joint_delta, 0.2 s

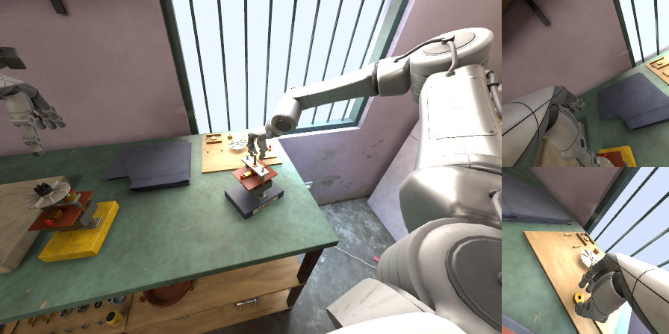R joints 96 78 -112 96 -98 30 -143, 654 -337 40, 2 0 -100, 99 17 2, 26, tips 15 30 134, 26 72 135, 6 72 135, -11 43 71. L joints 77 57 -44 115 66 -99 66, 659 190 275, 0 0 -100, -100 0 0, 104, tips 9 10 133, 25 -112 135, 6 -113 135, -11 -113 131. Torso joints 629. Base. Head -27 41. Camera 131 -39 496, 67 -35 -65, -46 -89 0

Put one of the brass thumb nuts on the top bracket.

R488493499499479491520500t500500499r500500499 L500500500500500500500500
